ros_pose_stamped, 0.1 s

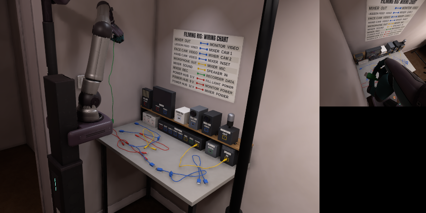R 427 302 642, 5 45 -89, 68 -67 -29, 4, tips 18 33 107, 18 60 108, 7 44 63, -10 42 57, -21 38 54. Base. Camera -594 -1186 858, 66 67 -34, 72 -69 5
pose: {position: {x: 0.4273, y: 0.3021, z: 0.6421}, orientation: {x: -0.907, y: -0.352, z: -0.108, w: 0.204}}
gripper: {position: 0.0036}
thumb: {thumb_x: 0.0184, thumb_y: 0.0334, thumb_z: 0.1067}
index: {index_x: 0.0184, index_y: 0.0603, index_z: 0.1083}
middle: {middle_x: 0.0067, middle_y: 0.0437, middle_z: 0.0630}
ring: {ring_x: -0.0097, ring_y: 0.0420, ring_z: 0.0571}
little: {little_x: -0.0207, little_y: 0.0381, little_z: 0.0536}
base: {forward: 0.0000, left: 0.0000, turn_left: 0.000}

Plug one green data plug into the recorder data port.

pose: {position: {x: 0.4277, y: 0.3018, z: 0.6437}, orientation: {x: -0.907, y: -0.352, z: -0.108, w: 0.203}}
gripper: {position: 0.0000}
thumb: {thumb_x: 0.0215, thumb_y: 0.0604, thumb_z: 0.0875}
index: {index_x: 0.0244, index_y: 0.0328, index_z: 0.0868}
middle: {middle_x: 0.0067, middle_y: 0.0437, middle_z: 0.0629}
ring: {ring_x: -0.0099, ring_y: 0.0414, ring_z: 0.0570}
little: {little_x: -0.0202, little_y: 0.0381, little_z: 0.0540}
base: {forward: 0.0001, left: 0.0000, turn_left: 0.000}
